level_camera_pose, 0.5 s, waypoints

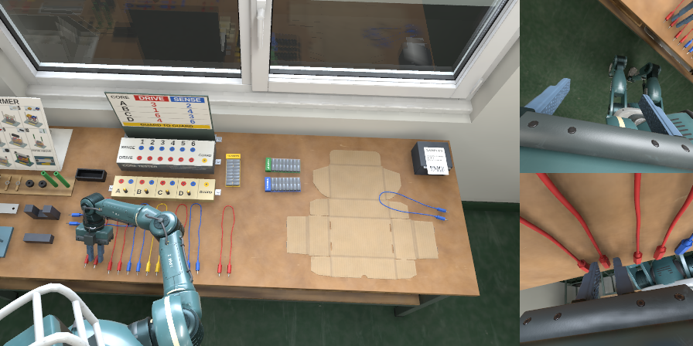R -550 1416 377, -10 74 -66, 99 0 -14, 23. L -709 1080 109, 0 100 0, 94 0 34, 110. Base. Camera 2196, 1 89 45, 100 -1 0
R362854344490574434599500486023 L323770277500600500594500534110 B500500500

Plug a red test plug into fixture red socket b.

R362855344490574434599501486000
